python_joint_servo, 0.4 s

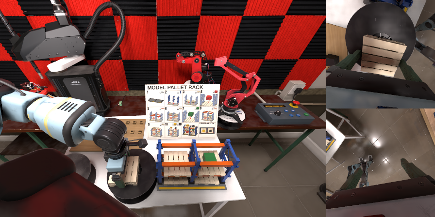R joints 111 87 -66 127 -77 107 -138, 338 -409 313, 0 -1 -100, 0 -100 1, 110. L joints 117 67 -118 138 72 -73 13, 318 278 100, 0 0 -100, -87 -49 0, 110. Torso joints 431. Base. Head 27 40. Camera 177 39 600, 68 35 -64, 45 -89 0
right.servo_j([1.939, 1.516, -1.147, 2.222, -1.345, 1.870, -2.404])
right.gripper.move(0.110)
left.servo_j([2.046, 1.170, -2.064, 2.416, 1.249, -1.272, 0.233])
left.gripper.move(0.110)
torso.move(0.431)
base.move(0.000, 0.000, 0.000)
head.move(0.470, 0.699)

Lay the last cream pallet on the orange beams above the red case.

left.servo_j([2.041, 1.176, -2.063, 2.418, 1.241, -1.263, 0.239])
left.gripper.move(0.092)
base.move(0.000, 0.000, 0.001)
